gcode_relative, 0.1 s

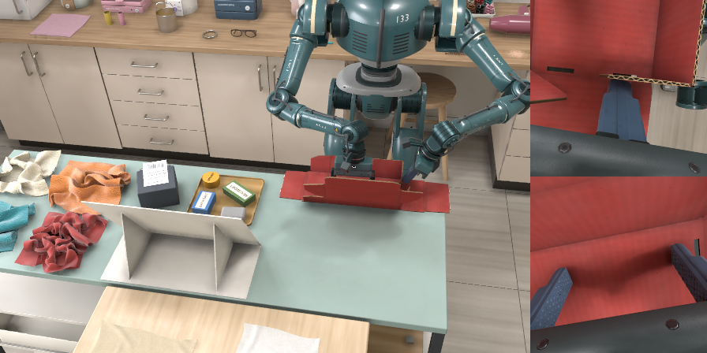R 513 -47 17, 25 1 -97, 3 -100 0, 100. L 450 115 44, -5 -42 -90, -99 11 1, 0. Base. Camera 1845 23 1273, -73 -19 -66, -19 98 -6

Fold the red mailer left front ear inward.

T1 G91 G1 X0.0 Y0.0 Z0.0 A0.0 B0.0 C0.0 S100.1
T2 G91 G1 X-2.1 Y-11.1 Z-0.3 A-0.1 B0.0 C-3.8 S0.0
